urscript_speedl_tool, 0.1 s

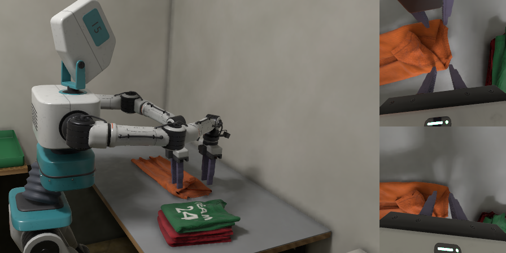R 126 664 1564, 0 100 0, 43 0 -90, 39. L -2 663 1504, 8 100 4, 43 0 -90, 41. Base. Camera 725, 2 27 96, 100 -8 0

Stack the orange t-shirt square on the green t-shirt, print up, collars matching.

speedl(in_tool([0.008, -0.001, 0.047, 0.06, 0.07, -0.01]), a=5) # right
rq_move(177) # right
speedl(in_tool([-0.003, 0.001, 0.030, 0.00, 0.00, 0.00]), a=5) # left
rq_move(174) # left
set_base([0.000, 0.000, 0.00])
